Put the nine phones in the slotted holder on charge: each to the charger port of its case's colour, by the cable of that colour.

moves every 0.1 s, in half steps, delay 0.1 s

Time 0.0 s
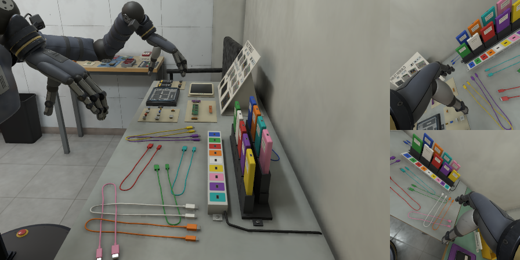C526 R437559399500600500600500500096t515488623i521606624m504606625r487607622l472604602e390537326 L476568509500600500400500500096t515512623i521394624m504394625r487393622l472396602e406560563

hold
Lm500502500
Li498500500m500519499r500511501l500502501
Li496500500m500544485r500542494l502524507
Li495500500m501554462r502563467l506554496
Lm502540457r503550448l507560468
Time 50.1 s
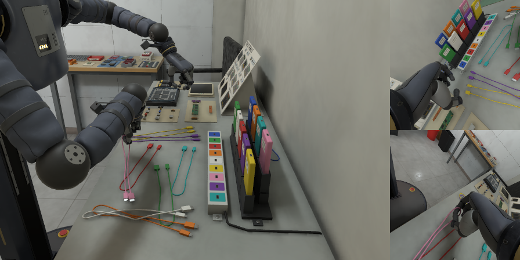C526 R444621471500600499461501592000t517542607i519551608m507545563r490543556l478541551e438578374 L487587520500600499415500553013t517473607i517434608m506457574r490460566l478461560e409525587

R483554543
R485536535
R489522526
R492510514
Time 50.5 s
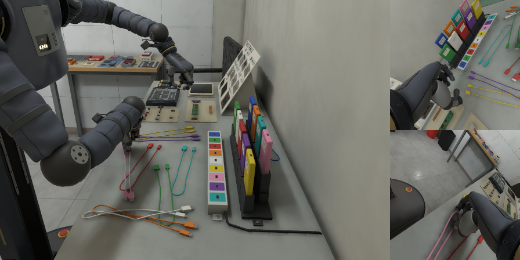C526 R441630479500600499461500592000t517542607i519551608m507545563r490543556l478541551e435581382 L487587520500600499415500553013t517473607i517434608m506457574r490460566l478461560e409525587

R498504504
hold
hold
R500498500t503512491i503489491m500500501r500500501l500500501
R498496500502498500500t502501498i501501497m500499505r500498503l500500503
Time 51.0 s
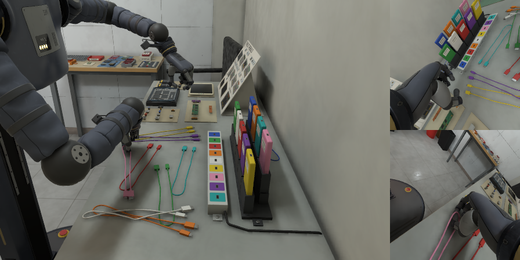C526 R441631480500600500461500592000t517542607i519551608m507545563r490543556l478541551e435581382 L487587520500600499415500553013t517473607i517434608m506457574r490460566l478461560e409525587

R500496498t500487499i498515499m499499510r500499505l501498507
R502496496t500482500i498519500m499500507r500499505l501499505
R504498494m500500506r500499503
R504498492m500500502r500500502l500500502
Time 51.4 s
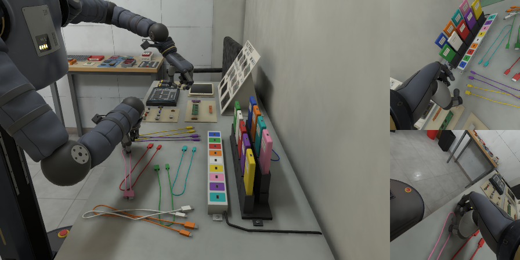C526 R441630479500600500460500592015t517526606i517569607m506544572r490541562l479540557e435581381 L487587520500600499415500553013t517473607i517434608m506457574r490460566l478461560e409525587

R504498490t500497500m500500503r500500502
R502498490m500500501r500500502
R502496492m500500501r500500502l500500501
R502492494
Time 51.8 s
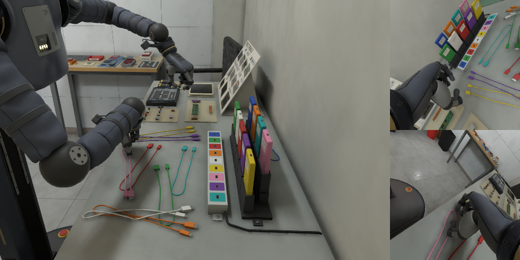C526 R441629477500600500460500592018t517524606i517571607m506544574r490541564l478540559e435581379 L487587520500600499415500553013t517473607i517434608m506457574r490460566l478461560e409525587

R502484496r500500501l501499501
R502474496r500499501
R500460498
R500450498
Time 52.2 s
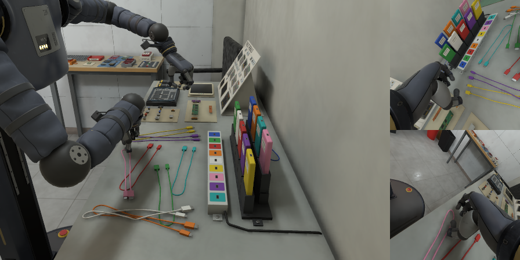C526 R442624477500600500460500592018t517524606i517571607m506544574r490540566l479539560e437579379 L487587520500600499415500553013t517473607i517434608m506457574r490460566l478461560e409525587

R500450500
R500458500
R500474500
hold
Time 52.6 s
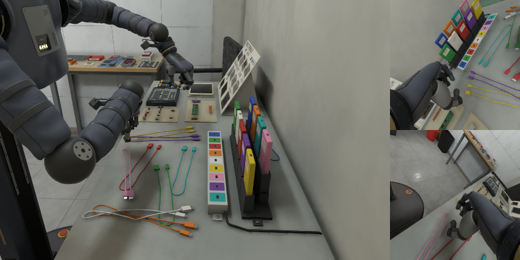C526 R442615477500600500460500592018t517524606i517571607m506544574r490540566l479539560e440577378 L487587520500600499415500553013t517473607i517434608m506457574r490460566l478461560e409525587

hold
hold
R509490480502508498500t500505500i500495500 L493498478500508500500t500499499i500502499l500500499
R519478457502518498500 L486496452500518498500t500493497i501507497m500500498r500500498l500500498
R530466435504530498500t500501500i500499500 L480494427500532496500t500498499i500502499m500499500r500500499l501500500
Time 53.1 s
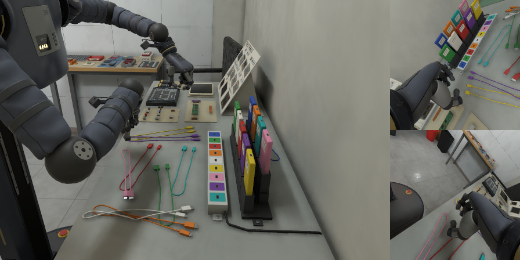C526 R443614474501600501464499593015t517526606i517568607m506544574r490540566l479539560e439577374 L486587518500600499417501556012t517472606i518435607m506457574r490460566l478461560e410527587

R535460421506538498500t501504498i501496498m500500498r500500499l500500499 L475492413500542496500t500493498i501507498m500500498r500500498l501500499e538528485
R539454411508548498500t500499500i500499500m501500500r500500501l500501500 L473492405500550496500t500502502i499498502m500500501r500500501l500500501e547532480
R541454409508554498500t501503499i501494498m500500499r500500499l500500499 L473492405500558494500
R541454411508558498500t500499501i500501501m500500501r500500501l500500501 L473492409500562494500l500500501
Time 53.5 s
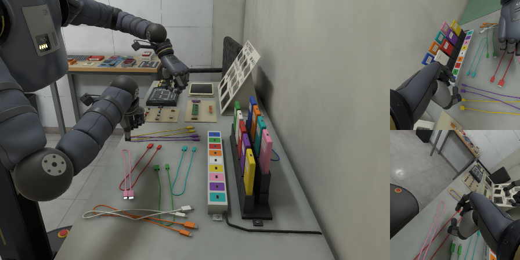C526 R451605457503600505494495600011t517528605i518565607m507544573r490540566l479539559e430573354 L481586499503600499439503579006t517468606i518438607m506457573r490460565l479461559e420534582

R543456417508560496500t500504499i500497499m499500500r500500499l500500499 L475492413498562494500i500498500
R554458424508562496500t500499501i499502502m500500501r500500501l500500501 L475494415498562496500
R564460428508560496500 L477496417500564496500
R574464432508558496500 L477500419500564494500
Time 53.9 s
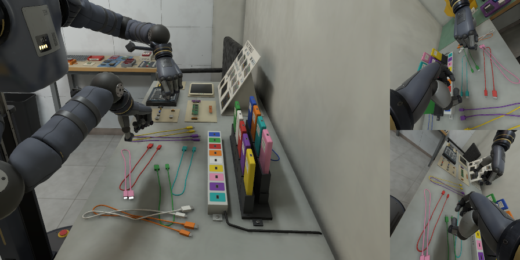C526 R461595440509599509537488592009t517530606i518564607m506543574r490540566l479539560e419568340 L476584480506600496481505598010t517471607i518435608m506457574r490460566l479461560e433543573

R578468431508558496500i500501500 L477506421498564494500
R574472426510560496500 L477512423498564494500
R567476422510560496500 L479516423498564494500
R557482416508560496500 L477524423500564494500
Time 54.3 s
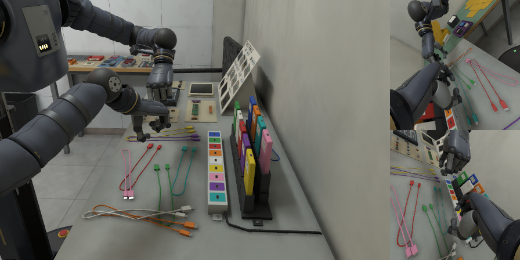C526 R477589424516598511572481567011t518528606i518565608m506544574r490540566l478539560e413566335 L471586463508599492529506596010t517471607i518435608m506457574r490460566l479461560e447550558

R551488412508562496500 L477528423500564494500
R541494409508562496500 L477532423498562494500
R533500407508562498500 L477532421498562494500
R523502405508562498500 L477534417500562494500e544510392
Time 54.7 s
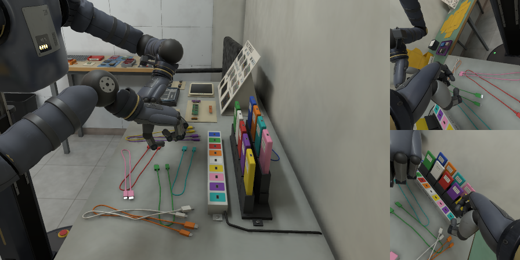C526 R488586406523597508593476527011t518528606i518566608m506544574r490540566l478539560e405567333 L466592446507599487569504572010t517471607i518435608m506457574r490460566l479461560e458555538

R515504403508564496500 L477538413500560494500e538506385
R507504402508562496500 L475544409498556494500e526508379
R499504400508560496500 L473550407498550494500
R497502406506552498500 L477558421500536496500
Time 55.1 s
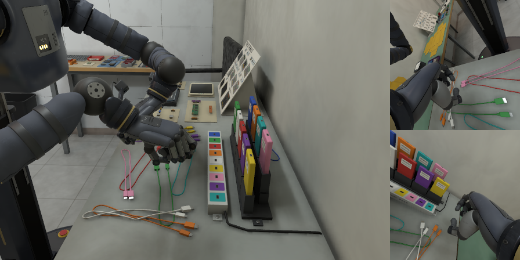C526 R491586385528596504595473482011t518528606i518566608m506544574r490540566l478539560e396568333 L461601427504599484593502536010t517471607i518435608m506457574r490460566l479461560e464556513

R501502420506542498500 L482562441500520498500
R508502440504528500500 L489556464
R511504460500518500500 L495546482498502498500
R509502480 L498532492
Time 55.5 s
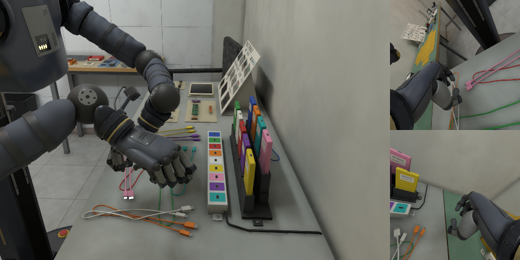C526 R492587368530596500586473456011t518528606i518566608m506544574r490540566l478539560e393568333 L458613416503599484597500523010t517471607i518435608m506457574r490460566l479461560e461560501

R504500496500502500500 L498518496
hold
L500502500
hold
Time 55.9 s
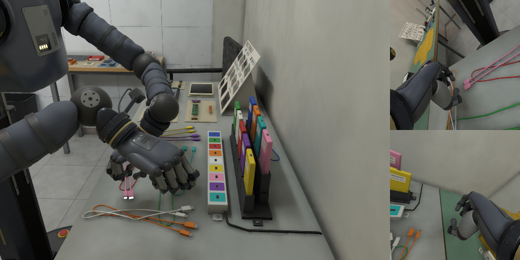C526 R493587367530595499585473454011t518528606i518566608m506544574r490540566l478539560e393568333 L457617415504599483597500523010t517471607i518435608m506457574r490460566l479461560e460561500

R500500500
L500502500
L500512500
L500528500
L500544498500498500500
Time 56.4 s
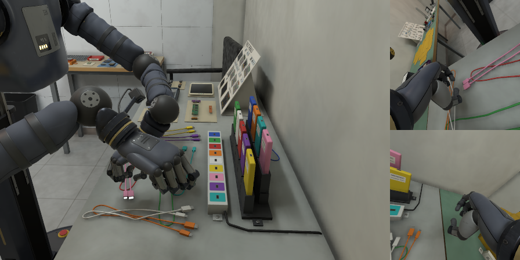C526 R493587367530595499585473454011t518528606i518566608m506544574r490540566l478539560e393568333 L457620415504599483597500523010t517471607i518435608m506457574r490460566l479461560e459563500

L502552498
L500546500
L500536500
L500524500
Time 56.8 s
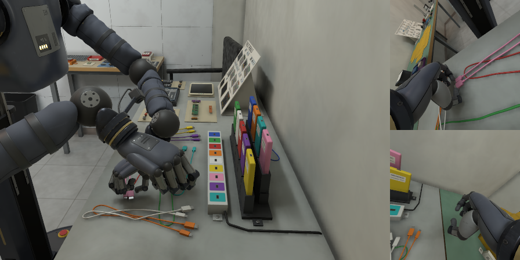C526 R493587367530596499585473454011t518528606i518566608m506544574r490540566l478539560e393568333 L458629415504599483597500524010t517471607i518436607m506457574r490460566l479461560e456566498

L500516500
hold
Li499498504
hold
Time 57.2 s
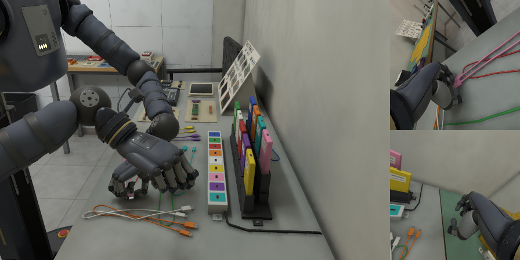C526 R492587367530595499585473455011t518528606i518566608m506544574r490540566l478539560e393568333 L457630414503598483597501524009t517471607i518437605m506457574r490460566l479461560e456566497

Li499497505
Li499496505
Lt500505500i498491505
L502506504t499512501i497480504
L502498504500500496500t497517508i496466513
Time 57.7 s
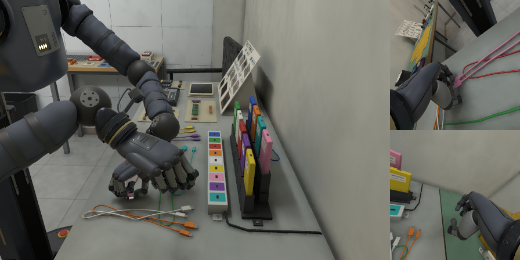C526 R492587367530595499585473455011t518528606i518566608m506544574r490540566l478539560e393568333 L458630415503598483597501524012t517474607i518436606m506457574r490460566l479461560e456566497

L500488502t497517511i497467513e508492512
L498482500500498494500i499479509e510490514
L498476500500498492500t498505504i501496502e510490514
L500470500498498492500i500509500e509488516
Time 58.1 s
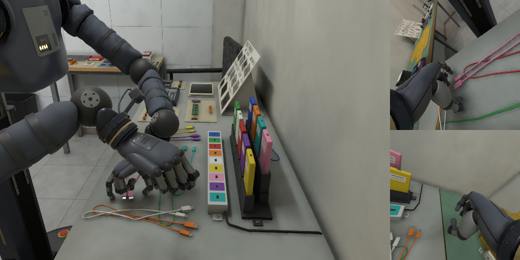C526 R493587367530595499585473455011t518528606i518566608m506544574r490540566l478539560e393569333 L457627415506598483597498525049t514492618i514401620m506457574r490460566l479461560e458565500

L502472504498498494500t501500500i500511499
L504474506498498494500i500508500
L510478510498500494500
L514480512498500492500t499500500
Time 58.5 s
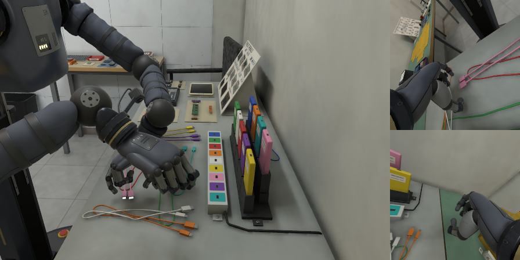C526 R493587367530595499585473455011t518528606i518566608m506544574r490540566l478539560e393568333 L458621416512598481596493526043t515493618i515413619m506457574r490460566l479461560e460562503

L517484515498498492500t500500501
L517488515498498494500
L512502514498500494500t501500500
L510516512500500494500
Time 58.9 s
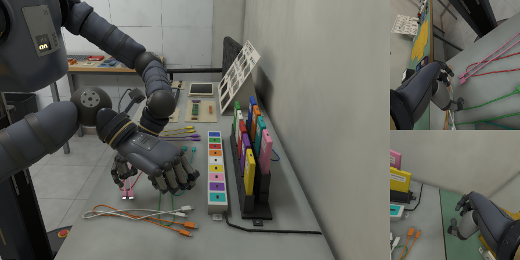C526 R493587367530596499585473455011t518528606i518566608m506544574r490540566l478539560e393568333 L462618419517596480596489527043t515493619i515413620m506457574r490460566l479461560e461561507

L504524506500498494500
L500526502498498496500
L498522500498500496500
L500516500
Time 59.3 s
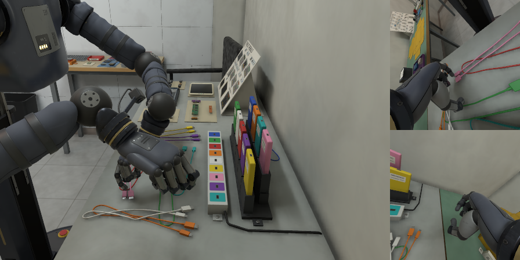C526 R493587367530596499585473455011t518528606i518566608m506544574r490540566l478539560e393568333 L463623420520596479595486528043t515492618i515413620m506457574r490460566l479461560e459563508

L500510500
L500506500
L502504500
L504504502
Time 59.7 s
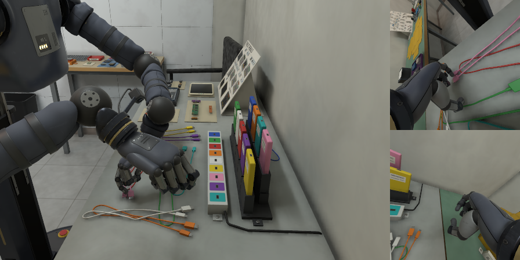C526 R493587367530595499585473455011t518528606i518566608m506544574r490540566l478539560e393568333 L463624420521595479595485528042t515492618i515414620m506457574r490460566l479461560e459563508

L506504502
R500500500 L508504502i501499500
L508504502
L510504504
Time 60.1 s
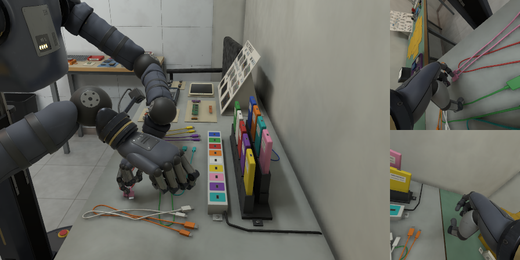C526 R493587367530595499585473455011t518528606i518566608m506544574r490540566l478539560e393568333 L464625420521595479595485528043t515492618i515413619m506457574r490460566l479461560e459563508

L518506505
L528506507
L534506509i501504500
L532504509
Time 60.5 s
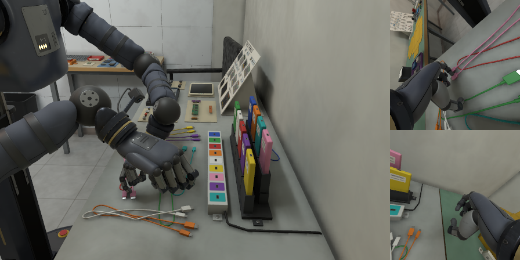C526 R492587367530595499585473455011t518528606i518566608m506544574r490540566l478539560e393568333 L468625421520595478595486528044t515492618i515410619m506457574r490460566l479461560e460563508

L522502507i501505501
L514500506i501505501
Li501505501
hold
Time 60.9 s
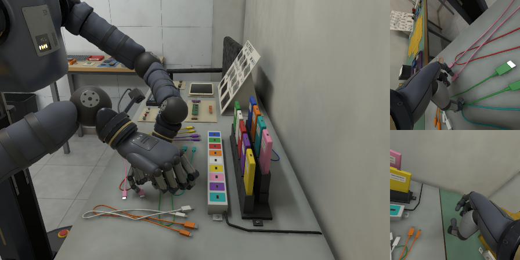C526 R493587367530595499585473455011t518528606i518566608m506544574r490540566l478539560e393568333 L472625422521595479595486528043t515492618i515414619m506457574r490460566l479461560e460562508

hold
hold
L498496500
L496488498
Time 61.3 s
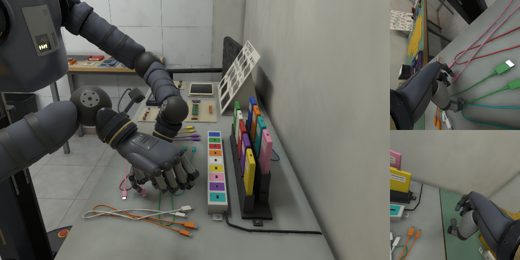C526 R493587367530595499585473455011t518528606i518566608m506544574r490540566l478539560e393568333 L472625422521595479595485528042t515492618i516416620m506457574r490460566l479461560e460562508

L496476498i500499500
L498470500
L498478500i499498500
L500492500
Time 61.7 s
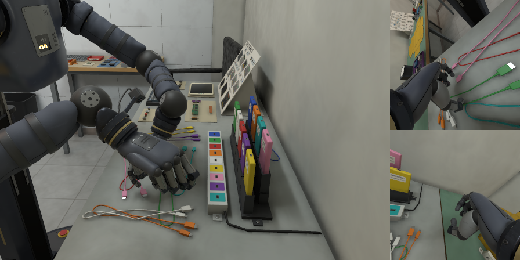C526 R493587367530595499585473455011t518528606i518566608m506544574r490540566l478539560e393568333 L471620422521595479595485528042t515492618i515415620m506457574r490460566l479461560e461560509

hold
hold
L498498498t500498497i500503494
L496498498t501489489i502511488
L496496496502500502500t501488489i502511490
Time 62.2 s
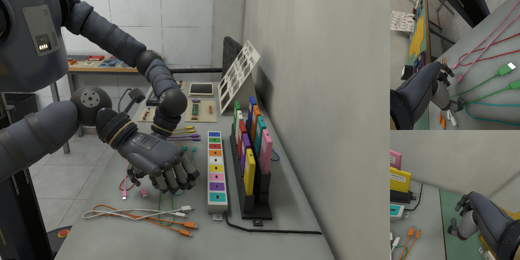C526 R493587367530596499585473455011t518528606i518566608m506544574r490540566l478539560e393568333 L471619421521595479595485528039t515491616i515417616m506457574r490460566l479461560e461560508

L494496494502500504500t501490492i501509494
L494496492502500506500t501493497i501507498
L494496494500502508500t501490499
L494494494500502508500i501505500
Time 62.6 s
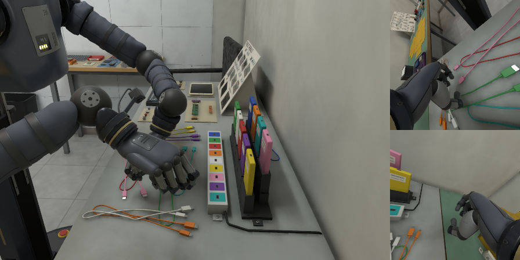C526 R493587367530596499585473455011t518528606i518566608m506544574r490540566l478539560e393568333 L470619420518596480595488527019t517477607i517430607m506457574r490460566l479461560e461560506

L494496494502502508500i500505500
L494496492502502508500t500503499i500503499
L494494492502502508500t501493496i502512495m500500498r500500498l500500498
L494494494502500508500t500499500i500501500m500500501r499500500l501500500
